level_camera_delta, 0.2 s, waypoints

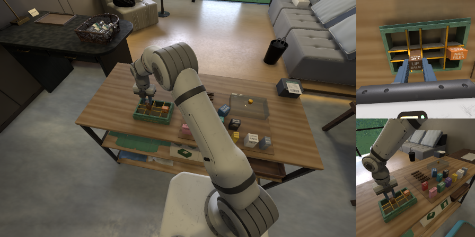R -176 662 583, 0 100 0, 98 0 -20, 27. Base. Camera 770, 0 82 57, 100 0 0

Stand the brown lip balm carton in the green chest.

R500522500500500500497 B500500500
